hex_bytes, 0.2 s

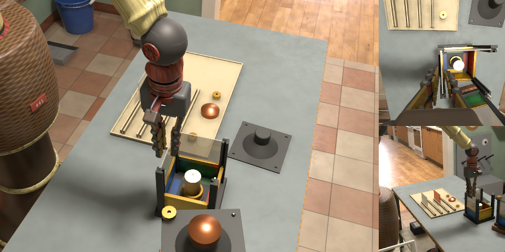R -34 699 604, 0 100 0, 97 -1 -25, 17. Base. Camera 881, 2 72 69, 100 -2 0

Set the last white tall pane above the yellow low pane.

80C7EF754800800800DF0800800800
